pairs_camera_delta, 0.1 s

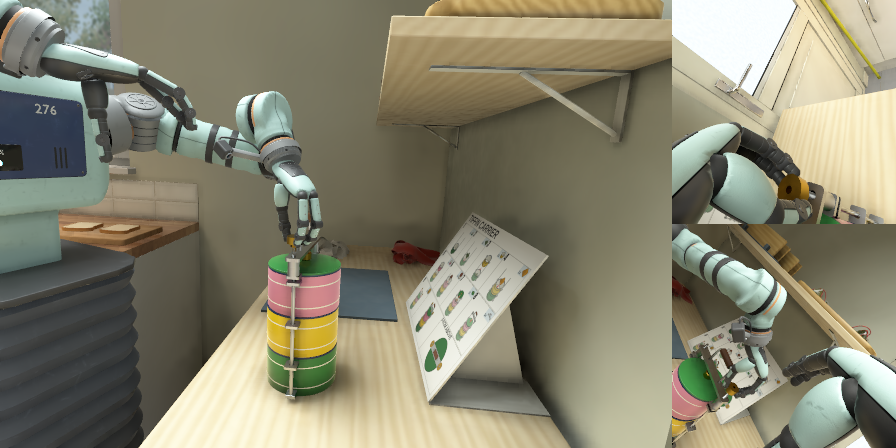R -221 -102 439, 34 87 36, 83 -45 32, 81, tips 13 -10 103, 20 89 104, 5 90 105. L -61 19 559, -4 98 18, -72 -16 68, 20, tips 12 -22 104, 20 -53 105, 5 -55 105. Base. Camera 1259, 4 -98 -19

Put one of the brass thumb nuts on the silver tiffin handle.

R: position x=+0 y=+0 z=+0 thumb thumb_x=+0 thumb_y=+0 thumb_z=+0 index index_x=+0 index_y=+0 index_z=+0 middle middle_x=+0 middle_y=+0 middle_z=+0 | L: position x=-1 y=+3 z=+1 grip=-15 thumb thumb_x=+0 thumb_y=-6 thumb_z=-1 index index_x=-1 index_y=+3 index_z=-1 middle middle_x=+0 middle_y=+5 middle_z=-2 | base forward=+0 left=+0 turn_left=+0.0
